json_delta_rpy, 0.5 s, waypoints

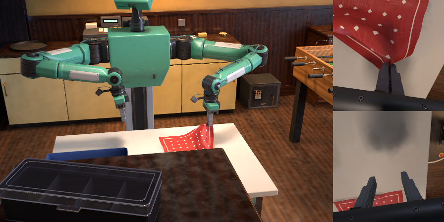R 424 -115 149, 0 14 -99, -100 -1 0, 47. L 454 307 90, 1 -1 -100, -100 -4 -1, 2. Base. Camera 2127 -165 954, -90 14 -42, 16 99 -1

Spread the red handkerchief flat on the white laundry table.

{"right": {"position": {"x": -8.6, "y": 16.1, "z": -7.2}, "rotation": {"roll": 0.3, "pitch": 0.1, "yaw": 0.0}, "grip": 0.34}, "left": {"position": {"x": -5.2, "y": 22.6, "z": -4.4}, "rotation": {"roll": 0.5, "pitch": 0.1, "yaw": -2.2}, "grip": 0.04}, "base": {"forward": 0.0, "left": -0.1, "turn_left": 0.0}}
